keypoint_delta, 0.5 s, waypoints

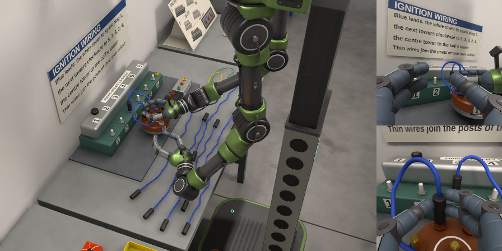R -181 1302 1489, -96 20 20, 19 -8 98, 11, tips 0 -14 145, 12 14 146, -12 13 146. L -108 1259 1286, -66 -26 70, 73 0 69, 27, tips 0 23 145, 12 -22 146, -12 -22 147. Base. Camera 1420, 0 68 73, 100 0 0

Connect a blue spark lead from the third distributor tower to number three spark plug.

R501519500502501511498503490t500528484i500477490m500477489 L499500500t500500500i500501500m500501499 B500500500
